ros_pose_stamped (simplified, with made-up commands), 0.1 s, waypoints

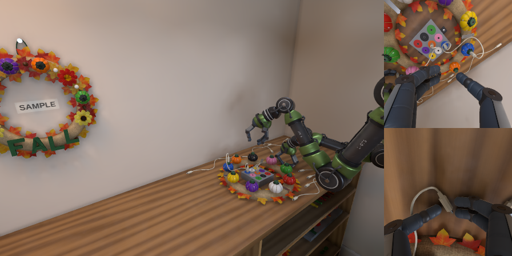R 552 5 0, 4 2 -100, -98 -21 -4, 22, tips 0 -20 129, 12 19 130, -12 19 131. L 567 288 234, 33 0 -95, 66 71 23, 30, tips 0 24 146, 12 -23 147, -12 -23 147. Base. Camera -93 1071 630, 81 -49 -31, -53 -85 -3
right_pose: {position: {x: 0.5522, y: 0.0046, z: -0.0001}, orientation: {x: -0.778, y: 0.628, z: -0.009, w: 0.017}}
right_gripper: {position: 0.0216}
right_thumb: {thumb_x: 0.0000, thumb_y: -0.0199, thumb_z: 0.1292}
right_index: {index_x: 0.0115, index_y: 0.0189, index_z: 0.1305}
right_middle: {middle_x: -0.0115, middle_y: 0.0187, middle_z: 0.1306}
left_pose: {position: {x: 0.5666, y: 0.2881, z: 0.2336}, orientation: {x: 0.373, y: 0.913, z: 0.061, w: 0.154}}
left_gripper: {position: 0.0301}
left_thumb: {thumb_x: 0.0000, thumb_y: 0.0243, thumb_z: 0.1455}
left_index: {index_x: 0.0115, index_y: -0.0230, index_z: 0.1467}
left_middle: {middle_x: -0.0115, middle_y: -0.0227, middle_z: 0.1468}
base: {forward: 0.0000, left: 0.0000, turn_left: 0.000}

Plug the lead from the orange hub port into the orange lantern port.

right_pose: {position: {x: 0.5516, y: 0.0023, z: -0.0050}, orientation: {x: -0.775, y: 0.631, z: -0.013, w: 0.017}}
right_gripper: {position: 0.0126}
right_thumb: {thumb_x: 0.0000, thumb_y: -0.0149, thumb_z: 0.1292}
right_index: {index_x: 0.0115, index_y: 0.0139, index_z: 0.1305}
right_middle: {middle_x: -0.0115, middle_y: 0.0137, middle_z: 0.1306}
left_pose: {position: {x: 0.5666, y: 0.2884, z: 0.2333}, orientation: {x: 0.375, y: 0.913, z: 0.059, w: 0.150}}
left_gripper: {position: 0.0299}
left_thumb: {thumb_x: 0.0000, thumb_y: 0.0245, thumb_z: 0.1453}
left_index: {index_x: 0.0115, index_y: -0.0236, index_z: 0.1469}
left_middle: {middle_x: -0.0115, middle_y: -0.0226, middle_z: 0.1467}
base: {forward: -0.0002, left: 0.0003, turn_left: 0.000}
